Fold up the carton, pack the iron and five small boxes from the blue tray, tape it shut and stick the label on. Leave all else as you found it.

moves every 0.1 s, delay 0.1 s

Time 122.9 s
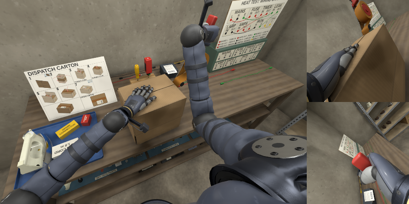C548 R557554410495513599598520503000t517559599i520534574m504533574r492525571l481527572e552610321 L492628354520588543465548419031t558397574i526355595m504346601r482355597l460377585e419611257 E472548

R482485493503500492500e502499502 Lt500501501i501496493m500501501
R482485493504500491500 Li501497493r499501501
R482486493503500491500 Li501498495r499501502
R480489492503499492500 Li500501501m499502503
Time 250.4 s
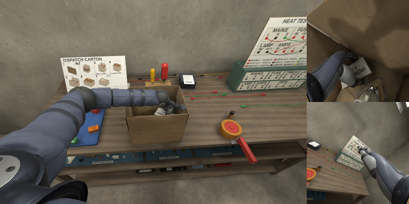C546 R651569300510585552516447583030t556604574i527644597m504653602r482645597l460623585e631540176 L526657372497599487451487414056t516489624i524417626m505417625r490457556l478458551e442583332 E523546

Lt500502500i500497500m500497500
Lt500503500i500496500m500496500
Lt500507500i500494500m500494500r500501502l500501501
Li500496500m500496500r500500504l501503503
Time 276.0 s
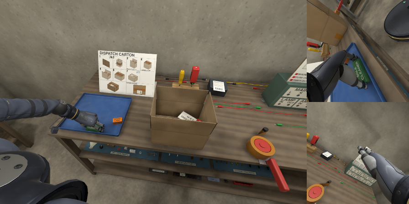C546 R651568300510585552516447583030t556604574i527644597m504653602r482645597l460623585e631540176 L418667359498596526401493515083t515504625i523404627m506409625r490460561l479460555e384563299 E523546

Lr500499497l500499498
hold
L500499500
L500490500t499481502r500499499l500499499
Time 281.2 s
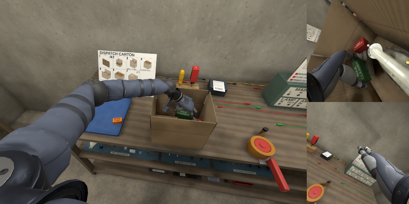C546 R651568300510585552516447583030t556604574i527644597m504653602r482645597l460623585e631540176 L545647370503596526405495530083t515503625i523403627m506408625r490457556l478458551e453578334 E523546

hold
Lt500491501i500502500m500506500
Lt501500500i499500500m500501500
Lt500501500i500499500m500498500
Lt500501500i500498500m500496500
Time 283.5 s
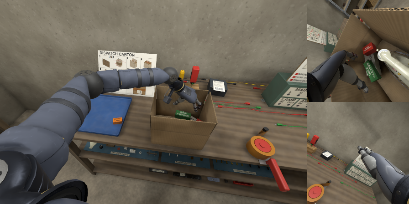C546 R651568300510585552516447583030t556604574i527644597m504653602r482645597l460623585e631540176 L546626370504596527405495530096t515512623i523394624m506394625r490460566l479461559e450567337 E523546

L500441500e497471503
L500441500e499473502
L500455499e500479501
L500479500
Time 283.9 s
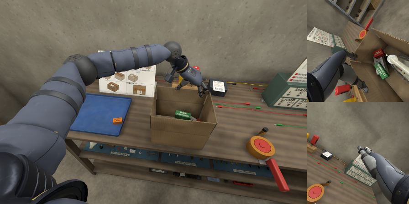C546 R651568300510585552516447583030t556604574i527644597m504653602r482645597l460623585e631540176 L546603369504596527405496530096t515512623i523394624m506394625r490460566l479461559e448558338 E523546

hold
hold
hold
hold
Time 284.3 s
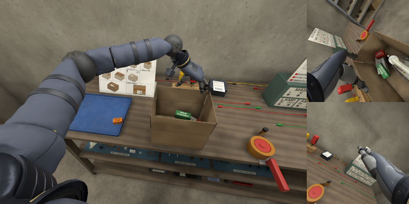C546 R651568300510585552516447583030t556604574i527644597m504653602r482645597l460623585e631540176 L546601369504596526405495530096t515512623i523394624m506394625r490460566l479461559e449555338 E523546

L492478501500490499500t500488502i500508501m500508500
L482459503500480498500t500484502i500512501m500512500
L468463505500475498500i500513500m500512500
L457479505500474499500i500511500m500512500e460482491
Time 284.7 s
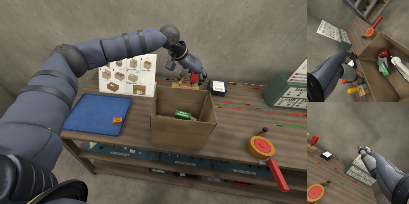C546 R651569300510585552516447583030t556604574i527644597m504653602r482645597l460623585e631540176 L540590370500596527401497511082t515501624i523404626m506403625r490460566l479461559e444550337 E523546

L451492505500475499500t500495500i500512500m500512500e456489488
L449501505499476498500t500499498i500512500m500512500e456497486
L448508504499477498500t500500498i500505500m500506500e458500484
L449511504500477499500t500493499i500504500m500505500
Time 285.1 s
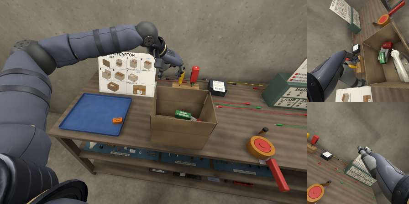C546 R651568300510585552516447583030t556604574i527644597m504653602r482645597l460623585e631540176 L518587373493597525404500472061t515494625i523419625m506417625r490460566l479461559e425546332 E523546

L450516503500477499500t500499500i500501500m500501500
L452522502499477499500t500493500i500505500m500505499r500500499l500500499
L456529502499477499500i500501500m501502500r500501500l500500501
L460535502499477499500r500500501
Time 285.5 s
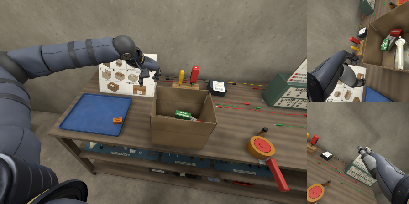C546 R651568300510585552516447583030t556604574i527644597m504653602r482645597l460623585e631540176 L496596374487597521420502441053t515489625i523422625m506421625r490460566l479461559e408549324 E523546

L463538501500477499500t500499500i501500500m500501500r500500501l500500501
L465540500500477499500t501492499i500504499m500505499r500499498l500500498
L466541500500477499500t500498500i501500500m499500500r500500499l501500500e491510492
L466541500500477499500i500499500m500499500
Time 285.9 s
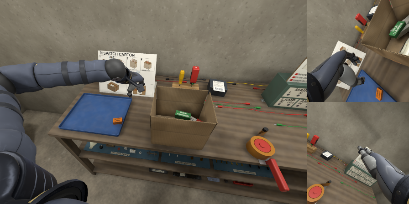C546 R651568300510585552516447583030t556604574i527644597m504653602r482645597l460623585e631540176 L479613374482597514445502416044t515483624i524424625m506424625r490460565l478461559e400555318 E523546

L466541500500478499500r500500501
L465541500500478499500
L465541500500478499500
L466541500500478499500
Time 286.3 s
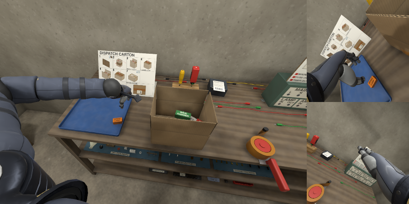C546 R651568300510585552516447583030t556604574i527644597m504653602r482645597l460623585e631540176 L464631373480598508477503403047t515484625i524422625m506422625r490460566l479461560e397560314 E523546

L466541501500477499500
L468538501500479499500e502508501
L481523500500487499500
L494507500
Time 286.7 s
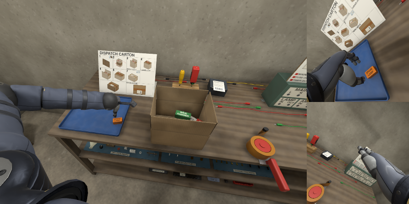C546 R651568300510585552516447583030t556604574i527644597m504653602r482645597l460623585e631540176 L449648373480598501509503400047t515484625i524422625m506422625r490460566l479461560e397564314 E523546

hold
hold
L501514500500498500500
L501528500500496500500
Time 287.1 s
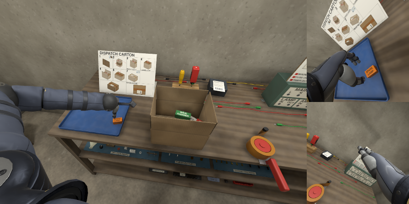C546 R651568300510585552516447583030t556604574i527644597m504653602r482645597l460623585e631540176 L449649374481598501511503401047t515484625i524422625m506422625r490460566l479461560e397565314 E523546

L501531499500497500500
L501527500500498500500
L500525500
L500522500
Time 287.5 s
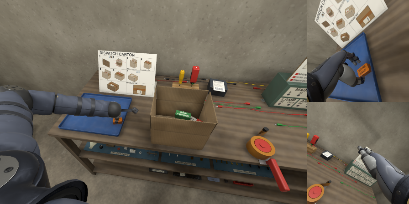C546 R651568300510585552516447583030t556604574i527644597m504653602r482645597l460623585e631540176 L449664373481598500515503401047t515485625i524422625m506422625r490460566l479461560e403572317 E523546

L500514499
hold
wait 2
Lt500494500i500505500m500505500
hold
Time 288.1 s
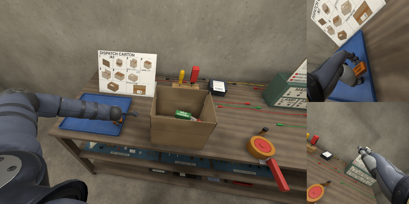C546 R651568300510585552516447583030t556604574i527644597m504653602r482645597l460623585e631540176 L449668373481598500515503401047t515485625i524422625m506422625r490460566l479461560e404574318 E523546

Li500505500
Lt500495500i500505500m500505500
Lt500496500i500505500
Lt500496500i500505500m500504500
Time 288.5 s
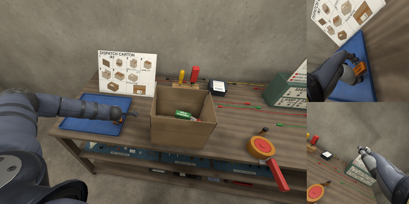C546 R651568300510585552516447583030t556604574i527644597m504653602r482645597l460623585e631540176 L449668373481598500515503401036t515478625i524428625m506428625r490460566l479461560e404574318 E523546

Lt500495500i500505500m500505500
Lt500495500i500505500
Lt500500499i499500500m500505500
Lt500492498i499503499m500502499r500500499l500500499
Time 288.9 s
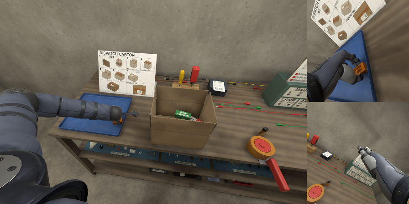C546 R651568300510585552516447583030t556604574i527644597m504653602r482645597l460623585e631540176 L449667373481598500515503401027t515475625i524433626m506432625r490460566l479461560e404574318 E523546

Lt501484496i499506498m500505498r500500497l500500497
Lt502477493i499510497m500507496
Lt502479494m500509496r500500497l501500497
Li499510497r500500497l501499497
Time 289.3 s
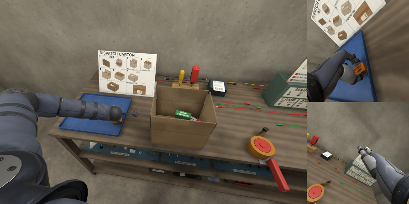C546 R651568300510585552516447583030t556604574i527644597m504653602r482645597l460623585e631540176 L449668373481598500515503401025t515473624i523433625m507433625r490460564l479461558e404574318 E523546

hold
Lr500500497l500500498
Lm499509497r500500497l500500498
hold
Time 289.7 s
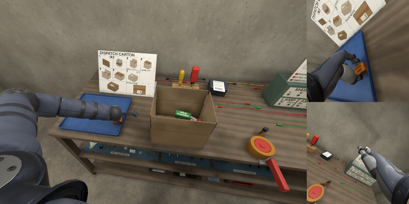C546 R651568300510585552516447583030t556604574i527644597m504653602r482645597l460623585e631540176 L449668373481598500515503401024t515473624i524434625m507433625r490460559l479461554e404574318 E523546

Lr500499497l500499498
hold
L500494500
L500485500r499499499l500499499e495489499
L500473500
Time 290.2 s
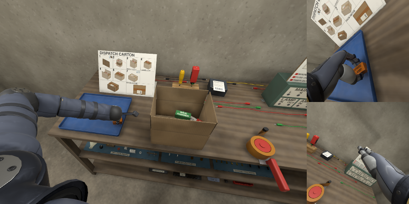C546 R651568300510585552516447583030t556604574i527644597m504653602r482645597l460623585e631540176 L449666373481598500515503401024t515473624i524434625m506433625r490459557l479460552e403572318 E523546

L500463500
L501456499500502500500r500498499
L504451497500505500500
L510450495499509500500
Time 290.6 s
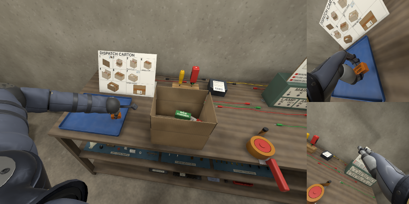C546 R651568300510585552516447583030t556604574i527644597m504653602r482645597l460623585e631540176 L450651373481598500514503401024t515473624i524434625m506433625r490458556l478459551e398566315 E523546

L518451492499515500500
L524452490500520501500
L526452489500522501500e493485494
L527453488500523500500
